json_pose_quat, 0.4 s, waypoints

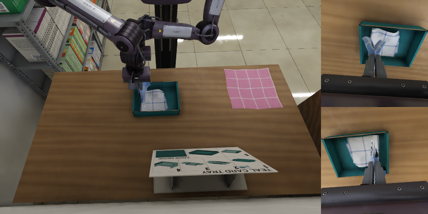R 448 -126 211, -4 0 -100, 3 -100 0, 3. L 351 -126 210, 17 1 -99, -3 100 0, 3. Base. Camera 902 -12 871, -47 -2 -88, -1 100 -2
{"right": {"position": [0.448, -0.126, 0.211], "rotation": [0.000, -1.000, -0.016, 0.021], "gripper": 0.003}, "left": {"position": [0.351, -0.126, 0.210], "rotation": [0.085, -0.016, 0.996, 0.004], "gripper": 0.003}, "base": [0.000, 0.000, 0.000]}

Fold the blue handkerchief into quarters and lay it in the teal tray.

{"right": {"position": [0.448, -0.125, 0.206], "gripper": 0.002}, "left": {"position": [0.351, -0.126, 0.206], "rotation": [0.084, -0.016, 0.996, 0.004], "gripper": 0.000}}
